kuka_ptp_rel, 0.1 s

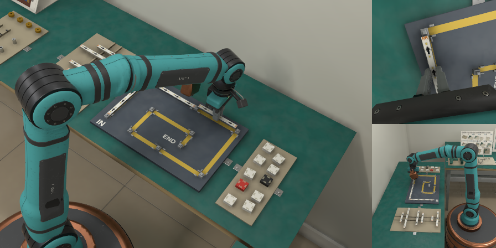R joints 35 5 106 0 68 -111, 574 -361 36, 0 0 -100, -97 24 0, 13. Camera -392 -541 1179, 60 18 -78, 36 -93 7

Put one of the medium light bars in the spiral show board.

PTP_REL {A1 0.02, A2 0.17, A3 0.22, A4 0.00, A5 -0.40, A6 -0.02}
GRIP(0.0)
